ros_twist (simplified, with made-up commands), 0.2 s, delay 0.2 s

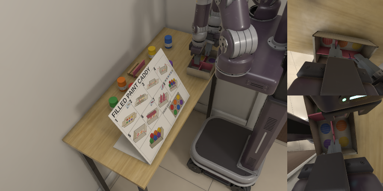R 272 -140 44, -4 42 -91, 100 8 -1, 2. L 292 -45 52, 0 -1 -100, 8 -100 1, 2. Base. Camera -81 922 969, 41 -51 -75, -84 -53 -10

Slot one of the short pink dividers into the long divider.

right_twist: {linear: {x: 0.000, y: 0.000, z: 0.000}, angular: {x: 0.00, y: 0.00, z: 0.00}}
right_gripper: {position: 0.000}
left_twist: {linear: {x: -0.001, y: 0.001, z: -0.022}, angular: {x: 0.00, y: 0.00, z: 0.00}}
left_gripper: {position: 0.000}
cmd_vel: {linear: {x: 0.000, y: 0.000}, angular: {z: 0.00}}
